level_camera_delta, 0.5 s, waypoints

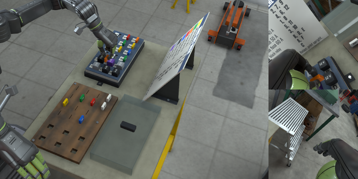R -225 856 494, 0 100 0, 90 0 -45, 96, tips 15 -12 123, 21 106 124, 4 106 125, -13 107 122, -28 104 102. L -45 1037 1142, -1 100 0, -93 -1 36, 0, tips 15 -38 124, 16 -57 125, 6 -45 63, -10 -43 56, -22 -42 51. Camera 1138, 5 73 68, 100 -7 0

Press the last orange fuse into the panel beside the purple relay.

R500500500 L538516577500499500501t502490497i502510497m500501500r500500501l500500500
